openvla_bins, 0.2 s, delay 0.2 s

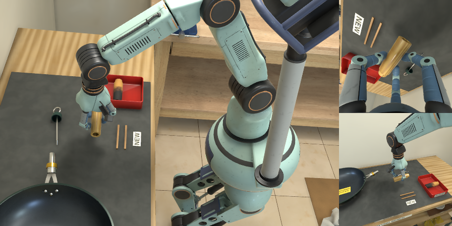R -229 20 1319, -13 59 80, -99 -2 -15, 33, tips 0 -29 146, 19 12 144, -19 13 145. Base. Camera 1102, 13 -69 -72

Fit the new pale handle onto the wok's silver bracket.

96 131 111 137 125 126 33 128 128 128 128 128 128 128 128 128 128 128 128
